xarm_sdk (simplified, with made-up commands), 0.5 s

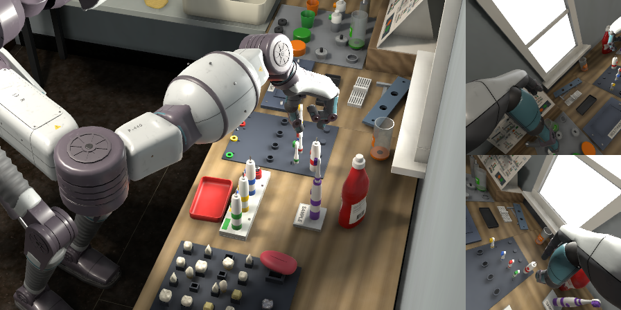R 690 229 149, -1 -1 -100, 68 74 -2, 16, tips 21 33 153, 23 84 155, 9 54 92. L 513 653 317, 0 0 -100, -100 0 0, 119, tips 21 13 152, 30 -130 154, 6 -130 154. Camera 1278 -934 1269, -41 60 -68, 83 55 -2
right.set_servo_cartesian([690.1, 228.7, 149.0, -178.9, -0.1, 137.5])
right.set_gripper_position(113)
right.move_thumb(21.4, 32.5, 152.7)
right.move_index(22.9, 83.6, 154.8)
right.move_middle(8.9, 53.9, 92.5)
left.set_servo_cartesian([513.1, 652.5, 317.2, 179.9, 0.1, -90.0])
left.set_gripper_position(850)
left.move_thumb(21.4, 13.5, 151.9)
left.move_index(29.9, -129.6, 153.6)
left.move_middle(5.8, -130.1, 154.5)

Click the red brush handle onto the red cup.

right.set_servo_cartesian([699.7, 246.1, 100.7, -179.7, 0.0, 137.9])
right.set_gripper_position(111)
right.move_thumb(21.3, 32.7, 152.7)
right.move_index(22.8, 83.7, 154.8)
right.move_middle(8.9, 53.9, 92.2)
left.set_servo_cartesian([513.2, 652.5, 317.7, 180.0, 0.0, -90.0])
